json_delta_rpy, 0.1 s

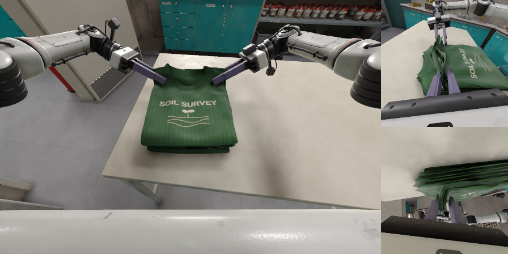R 596 -96 897, -15 87 -47, -95 0 32, 29. L 596 105 897, -16 -86 -48, -95 0 32, 17. Base. Head 0 55. Camera 142 0 1223, 58 0 -82, 0 -100 0

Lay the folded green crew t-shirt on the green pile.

{"right": {"position": {"x": 3.1, "y": -0.1, "z": 0.6}, "rotation": {"roll": -0.1, "pitch": -1.4, "yaw": 0.0}, "grip": 0.31}, "left": {"position": {"x": 3.1, "y": 0.4, "z": 0.3}, "rotation": {"roll": 0.0, "pitch": -1.6, "yaw": 0.0}, "grip": 0.29}}
